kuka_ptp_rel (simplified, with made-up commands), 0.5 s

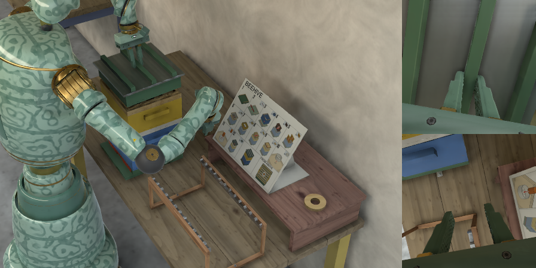R joints 40 55 -22 102 123 -122 -21, 468 -335 223, 0 35 -94, 100 0 0, 45. L joints 118 9 -86 107 133 -93 37, 372 -74 407, 3 -23 -97, -100 -1 -3, 17. Torso joints 272. Base. Camera -428 -1832 1664, 40 66 -64, 86 -52 0

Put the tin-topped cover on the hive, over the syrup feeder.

R: PTP_REL {A1 0.05, A2 -0.04, A3 -0.04, A4 -0.05, A5 -0.01, A6 -0.02, A7 0.01}
L: PTP_REL {A1 -1.72, A2 -0.59, A3 -0.97, A4 -0.66, A5 -1.42, A6 0.57, A7 -0.69}
L: GRIP(0.9)
